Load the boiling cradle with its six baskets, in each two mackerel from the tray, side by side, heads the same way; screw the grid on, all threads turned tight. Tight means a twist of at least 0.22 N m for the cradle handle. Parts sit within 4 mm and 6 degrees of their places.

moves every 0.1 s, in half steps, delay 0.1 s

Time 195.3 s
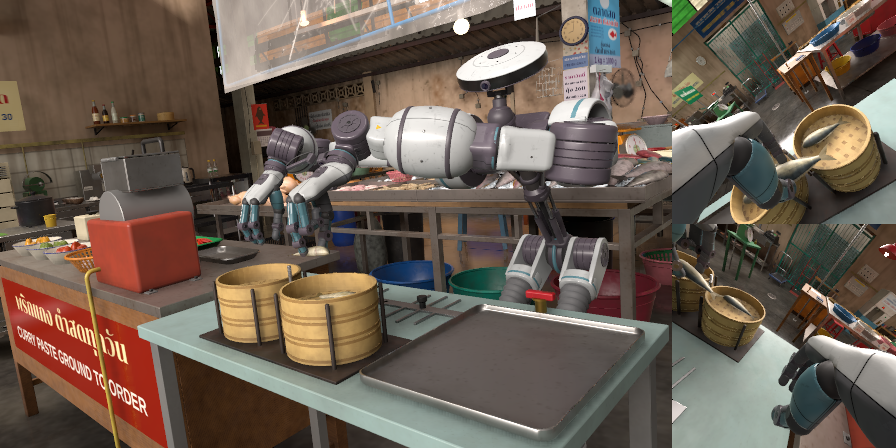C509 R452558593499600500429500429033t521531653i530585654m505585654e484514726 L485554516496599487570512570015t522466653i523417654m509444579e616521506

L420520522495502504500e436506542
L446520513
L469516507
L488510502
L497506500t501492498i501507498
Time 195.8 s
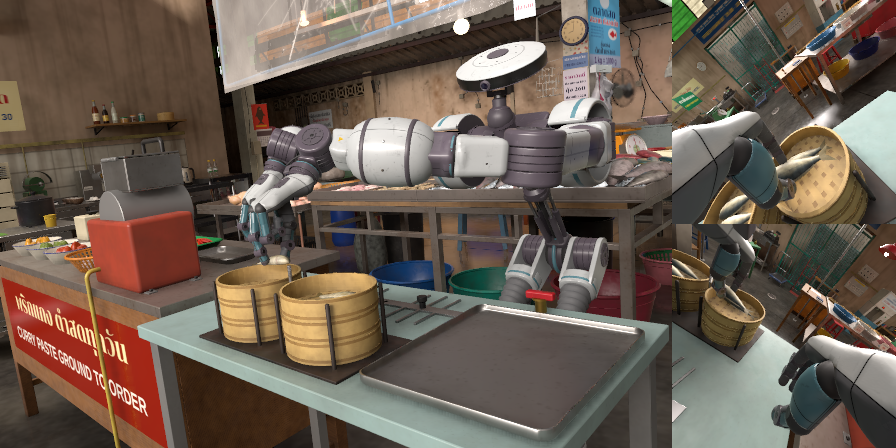C509 R452558593500600500429500429033t521531653i530585654m505585654e484514726 L467558521495599484571514569015t522466653i523417655m509444579e600522516

L497504500498502501500t501495499i501504499
Lm500500501
L500500500498500501500m500501502
Lt500495499i500505499
hold
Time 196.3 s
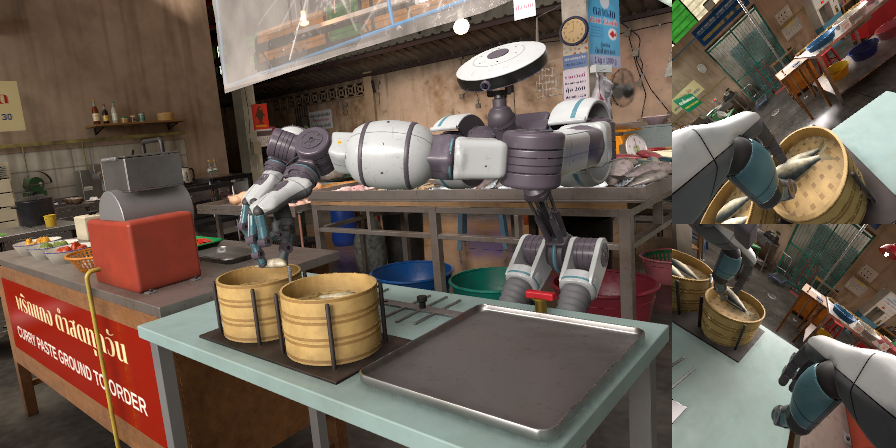C509 R452558593500600500429500429033t521531653i530585654m505585654e484514726 L466559521494598484571516569015t523466653i523416655m509445580e600523516

L500500500
L498508501500496500500
L495516504501494502500
L497528505501494502500
L498536504500496500500
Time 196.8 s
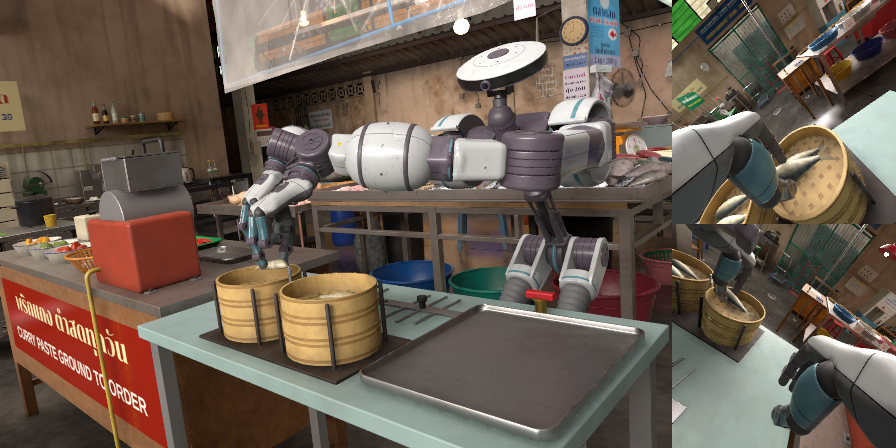C509 R452558593499600500429500429033t521531653i530585654m505585654e484514726 L466560521494598483569516570015t523466653i523416655m509445581e599523516

L498532501
L499522498
L500510500
L503508500
hold
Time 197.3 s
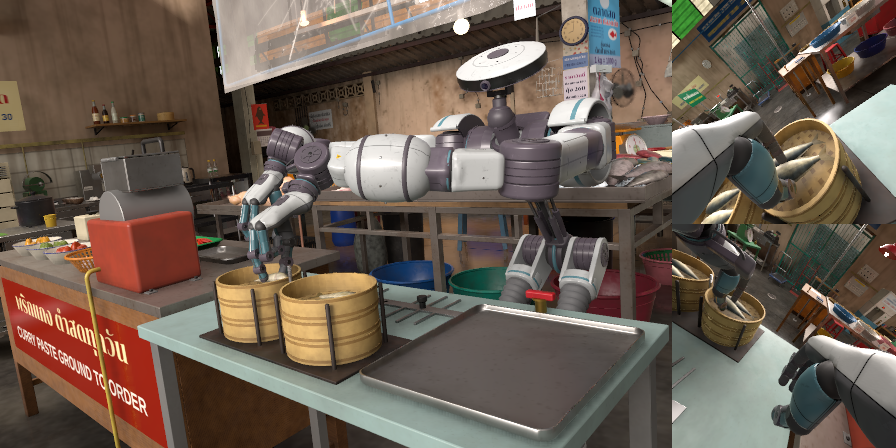C509 R452558593500600500429500429033t521531653i530585654m505585654e484514726 L466567521494598483568516572015t523466653i523416655m509445581e599527517

L500502500
hold
hold
hold
Lt500497500i500503500
Lt499500500i500501500
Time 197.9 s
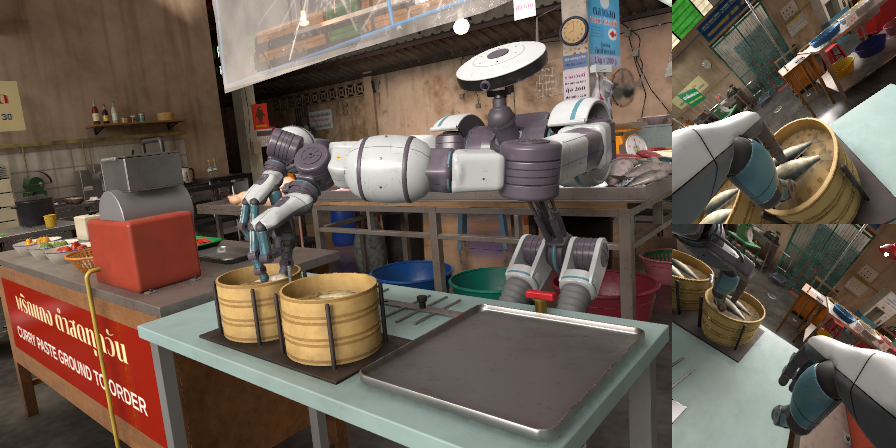C509 R452558593500600500429500429033t521531653i530585654m505585654e484514726 L466567522494598483568516572015t523466653i523416655m509445581e599528517

Lt500501500i500499500
hold
Lt500504500i500497500m500501504
Lm500500507
Lm500500508
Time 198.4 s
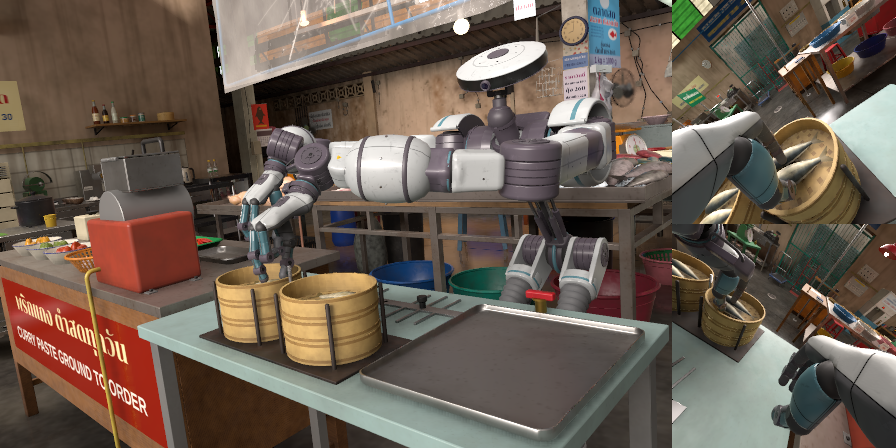C509 R452558593500600500429500429033t521531653i530585654m505585654e484514726 L466567522494598483568516572017t522468653i523415655m509445581e599528517

Lm499500507
Lt499500500m499500503
Lm500500503
L500494500e502490499
L500480500e502484499
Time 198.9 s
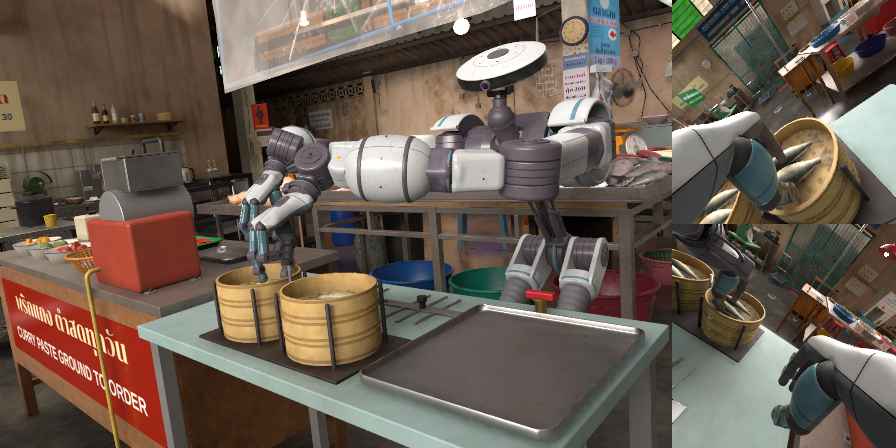C509 R452558593500600500429500429033t521531653i530585654m505585654e484514726 L466567522494598483568516572021t521471653i523413655m508446591e599528517

L500462500e500478500
L500448500e498472501
L500450500
L500466500
L500482500
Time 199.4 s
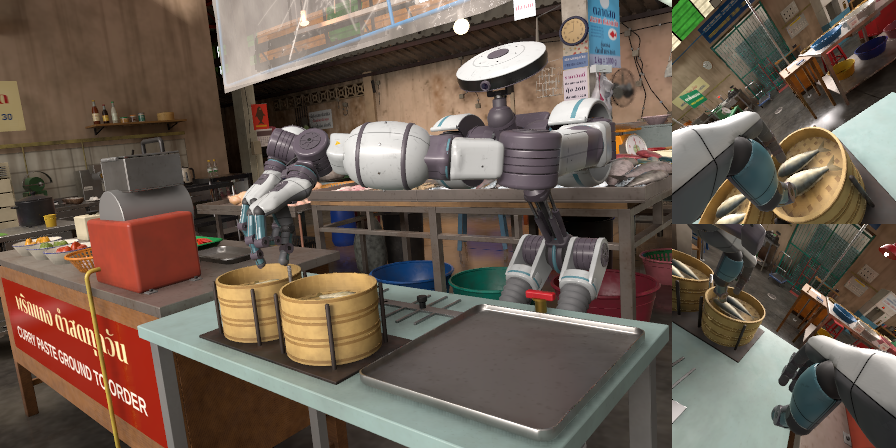C509 R452558593499600500429500429033t521531653i530585654m505585654e484515726 L466558522494598483568516571021t521471653i523413655m509446593e598522517

L499490498
hold
L500498500
hold
hold
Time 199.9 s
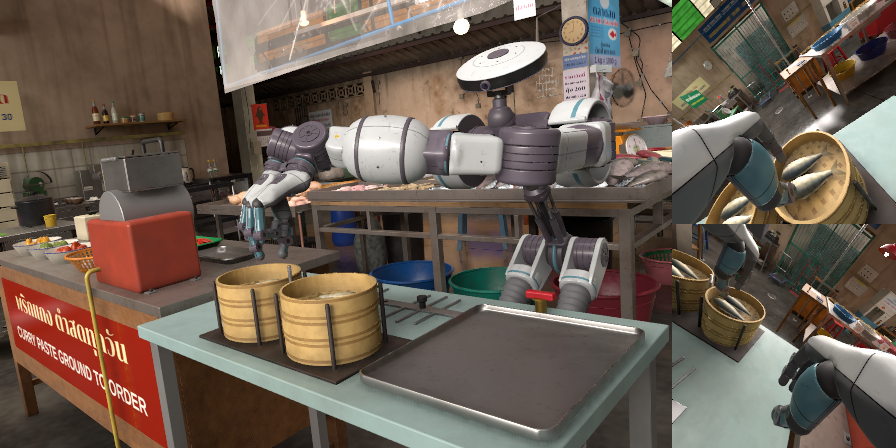C509 R452558593500600500429500429033t521531653i530585654m505585654e484515726 L466555521494598483568516572021t521471653i523413655m509446593e598521517

hold
L508498491502500499500t500496500i500503500
L518494480504500499500t500494500i500505500
L535490461506500498500i500505500
L551488445509502498500t500495500i500505500e552496462
L565488428510502497500t500499500i500502500e568496454
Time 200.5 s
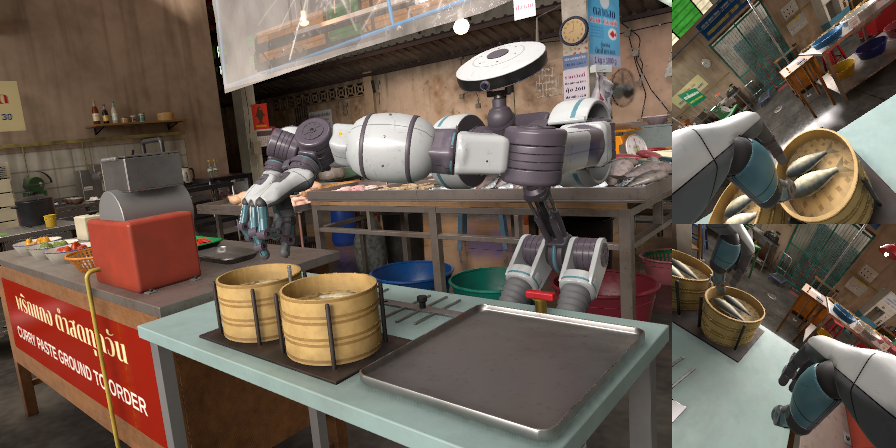C509 R452558593500600500429500429033t521531653i530585654m505585654e484515726 L469555518495599485568514572013t521466653i523417655m509446593e601521515

L571490423513502497500t500495499i501506499m500500498e576500453
L573500419515502496500t500500499i500501500m499500500e574508458
L570508422513502494500t500496499i500504499m500500499e570510463
L559516433512502495500t500501501i500499501m500500501
L546522449510500497500t500499500i500502500
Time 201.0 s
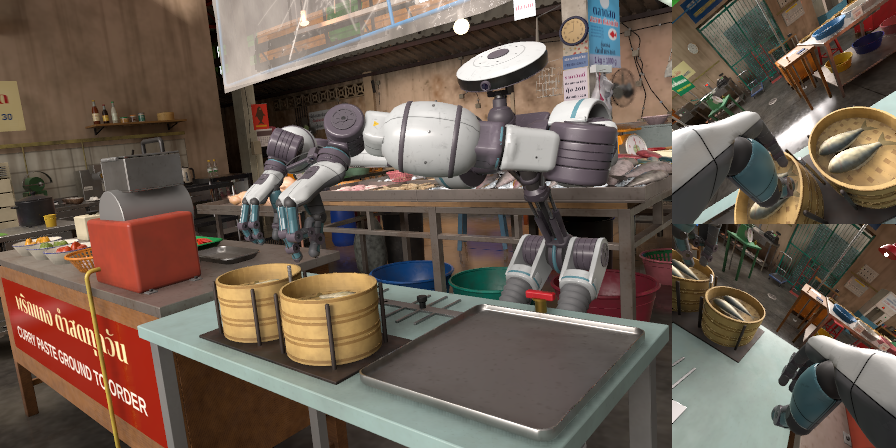C509 R452558593499600500429499429033t521531653i530585654m505585654e484515726 L487554499498600496570505571007t522462652i523422654m508446592e619522504

L527522470506500498500t500495499i501506499m500500498
L513518484t500501500i500499500m500500501
L505510496
L502506499502500499500
hold
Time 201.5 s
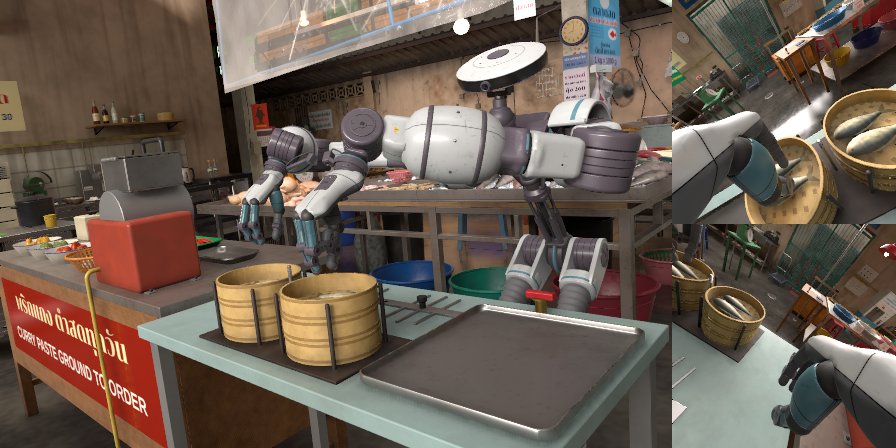C509 R452558593500600500429500429033t521531653i530585654m505585654e484515726 L494558492499600500570500571006t521461653i524423655m509446593e626525501

hold
hold
L502510499
L502520499
L502538499
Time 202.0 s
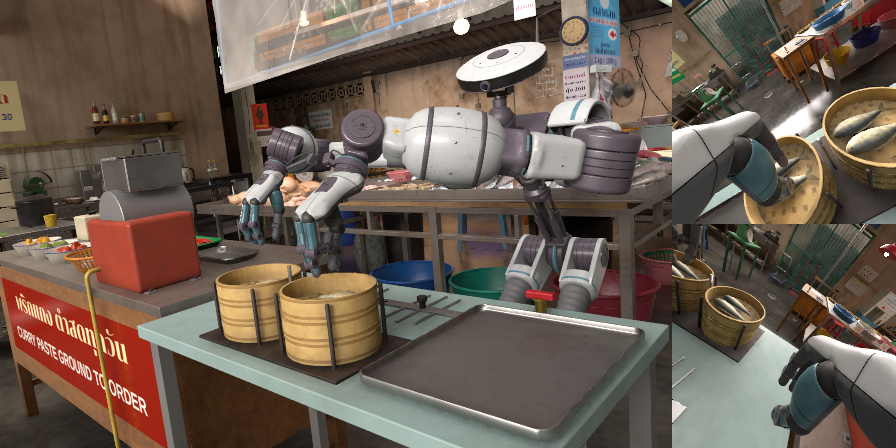C509 R452558593500600500429500429033t521531653i530585654m505585654e484515726 L494559492500600501570500571008t521462653i524422655m509446593e626526501

L502548499e509520498
L502550499e509518498
L500536497
L500526500
L500518500
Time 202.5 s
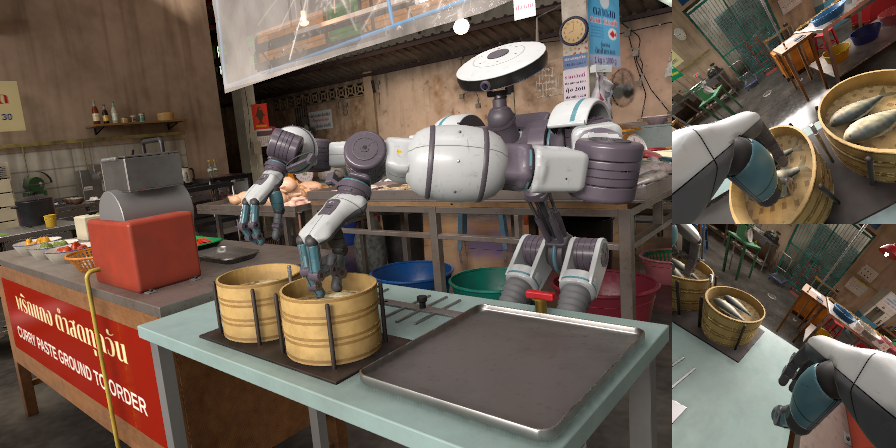C509 R452558593500600500429500429033t521531653i530585654m505585654e484515726 L494569492500600501570499571008t521462653i524422655m509446593e628530500

L500510500
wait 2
L498504501
L498500501500500500500
L497498500
L496498498
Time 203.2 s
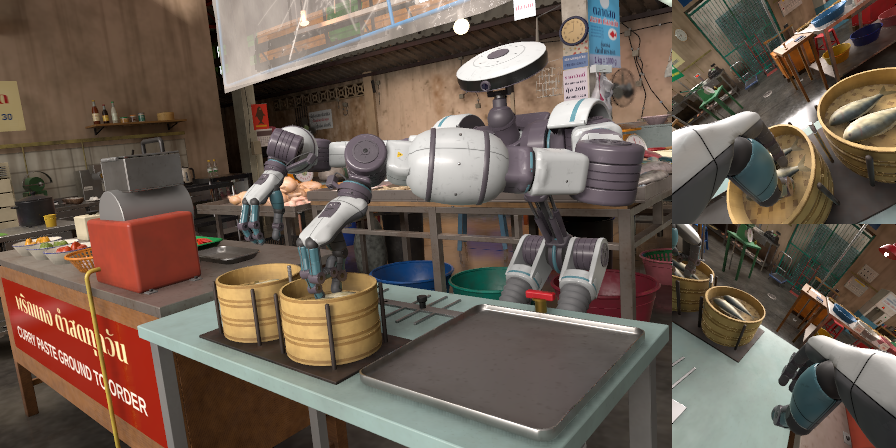C509 R452558593499600500429500429033t521531653i530585654m505585654e484515726 L494570491499600501570500571008t521462653i524422655m509446593e628531500

hold
L499498498
hold
hold
hold
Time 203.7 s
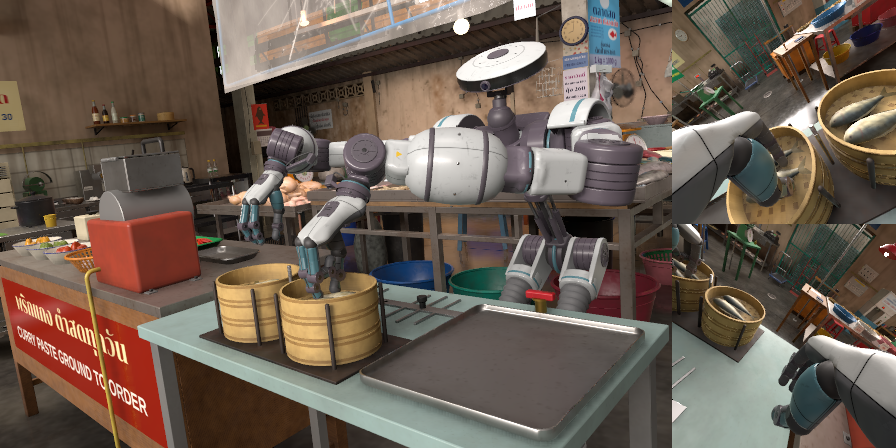C509 R452558593500600500429500429033t521531653i530585654m505585654e484515726 L493570491499600501570500571008t521462653i524422655m509446593e627531500

L500502500
L499502498
L499502498
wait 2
L499500498
hold
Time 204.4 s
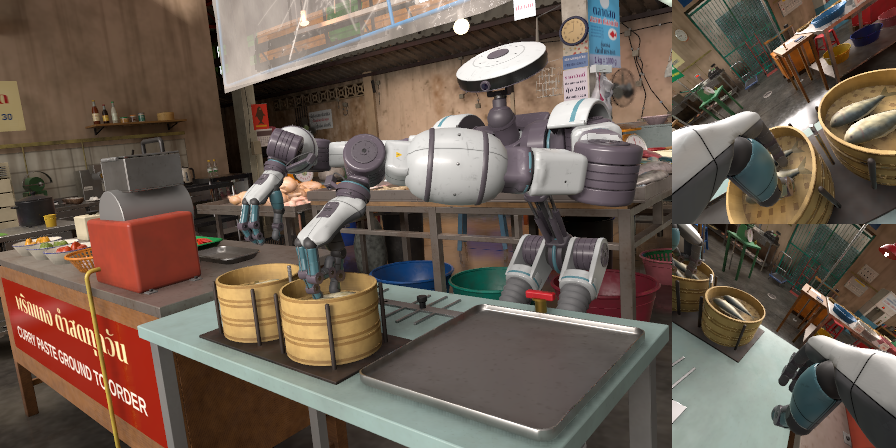C509 R452558593500600500429500429033t521531653i530585654m505585654e484515726 L493570491499600501570500571008t521462653i524422655m509446593e627531501

hold
hold
L499500498
hold
hold
hold
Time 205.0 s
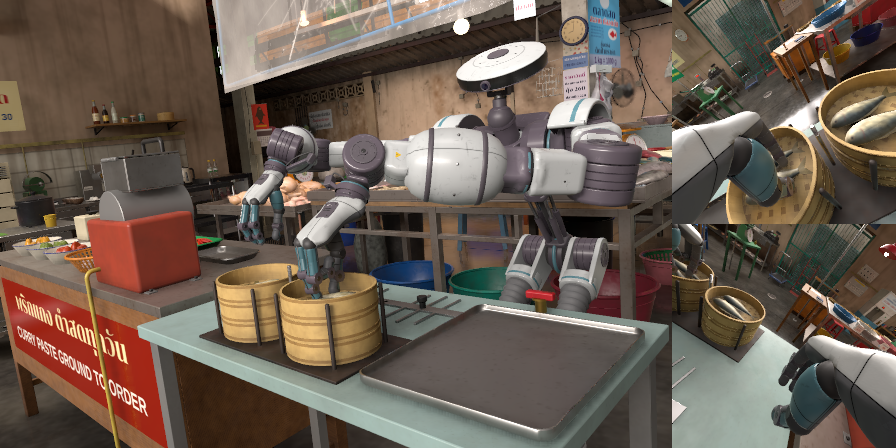C509 R452558593500600500429500429033t521531653i530585654m505585654e484515726 L493570491499600501570500571008t521462653i524422655m509446593e627531501

L499500498
hold
hold
hold
L503500503
L505500506
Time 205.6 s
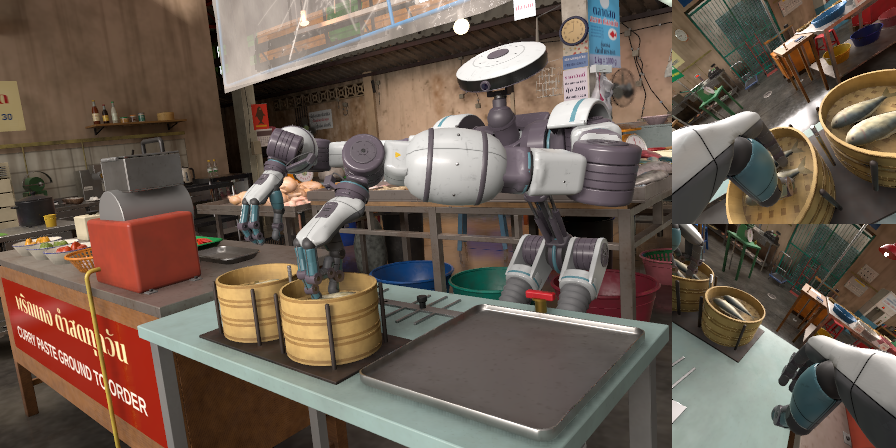C509 R452558593500600500429500429033t521531653i530585654m505585654e484515726 L493570490499600501570500571008t521462653i524422655m509446593e627531501

L506502508
L507500505
hold
L501500502
hold
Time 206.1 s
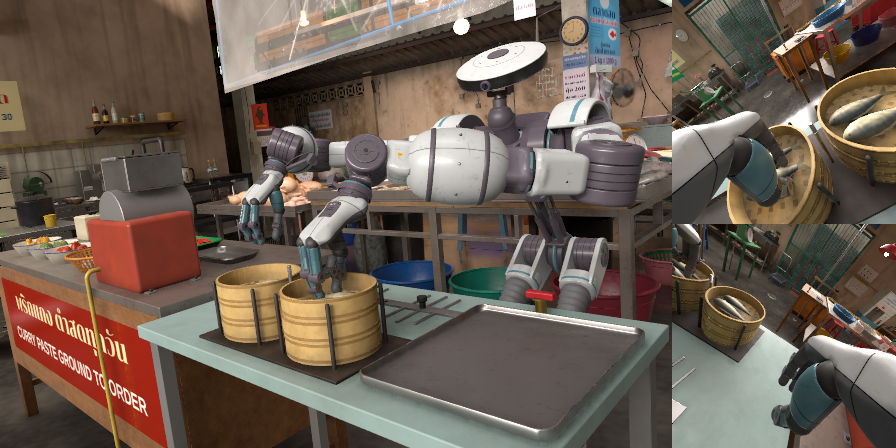C509 R452558593500600500429500429033t521531653i530585654m505585654e484515726 L494570492499600501570500571008t521462653i523421655m509446593e628531500

hold
hold
hold
L501500502
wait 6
L501500502
hold
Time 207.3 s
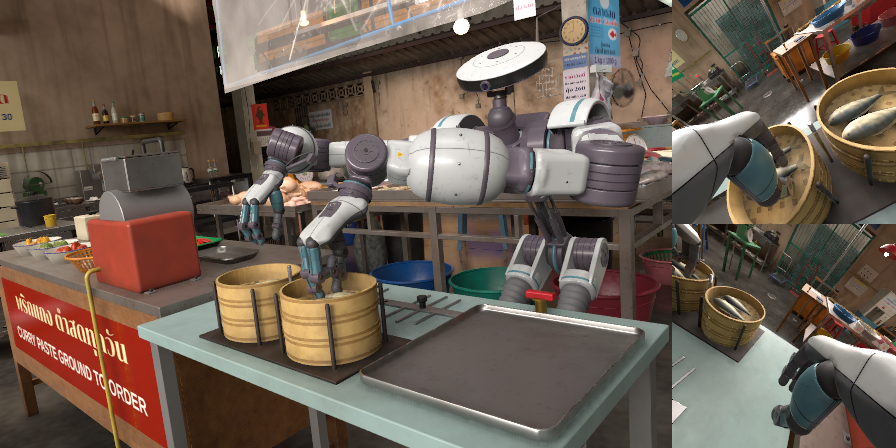C509 R452558593500600500429500429033t521531653i530585654m505585654e484515726 L494570492499600501570500571008t521462653i523421655m509446593e628531500

hold
hold
L501500502
hold
hold
hold
